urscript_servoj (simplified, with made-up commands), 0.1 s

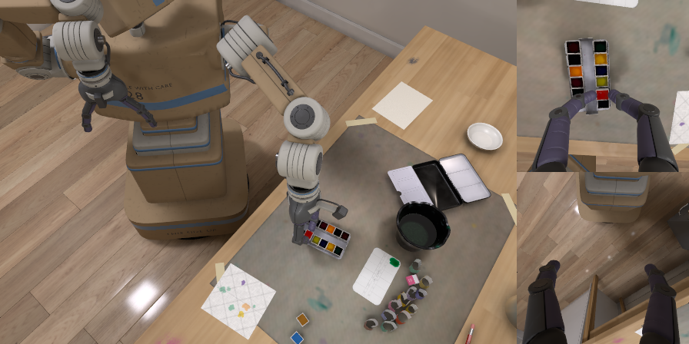R joints 164 -2 -97 87 -84 61 89, 311 -44 121, 0 0 -100, 0 100 0, 126, tips 0 -74 146, 0 74 147. L joints 146 -9 141 66 50 50 -8, 578 361 25, 19 14 -97, 82 -57 8, 16, tips 0 16 146, 0 -17 147. Torso joints 166. Camera 884 219 802, -52 5 -85, 10 100 0
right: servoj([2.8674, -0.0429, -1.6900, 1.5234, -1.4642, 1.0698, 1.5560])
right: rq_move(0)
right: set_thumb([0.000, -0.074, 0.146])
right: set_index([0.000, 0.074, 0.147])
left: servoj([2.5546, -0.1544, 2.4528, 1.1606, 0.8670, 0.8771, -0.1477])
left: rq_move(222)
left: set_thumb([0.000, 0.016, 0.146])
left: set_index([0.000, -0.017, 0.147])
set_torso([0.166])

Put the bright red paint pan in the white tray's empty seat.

right: servoj([2.8690, -0.0440, -1.6911, 1.5220, -1.4651, 1.0715, 1.5543])
left: servoj([2.5161, -0.1051, 2.5058, 1.0381, 0.8708, 1.0086, -0.1076])
left: rq_move(252)
left: set_thumb([0.000, 0.012, 0.145])
left: set_index([0.000, -0.011, 0.145])
